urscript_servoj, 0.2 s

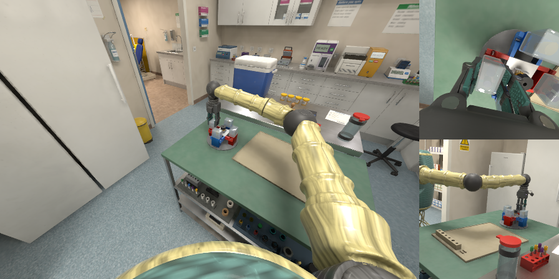R joints 89 32 93 70 88 93 83, 929 -207 125, -1 -1 -100, -71 -71 1, 39. Torso joints 651. Base. Head -12 40. Camera 134 -18 650, 75 -15 -64, -20 -98 0
servoj([1.5614, 0.5634, 1.6257, 1.2242, 1.5388, 1.6290, 1.4471])
rq_move(166)
set_torso([0.651])
set_base([0.000, 0.000, 0.0000])
set_head([-0.2012, 0.6941])

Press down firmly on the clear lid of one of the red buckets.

servoj([1.5594, 0.5614, 1.6236, 1.2214, 1.5375, 1.6266, 1.4377])
rq_move(191)
set_base([0.000, 0.000, 0.0002])
set_head([-0.1994, 0.6940])
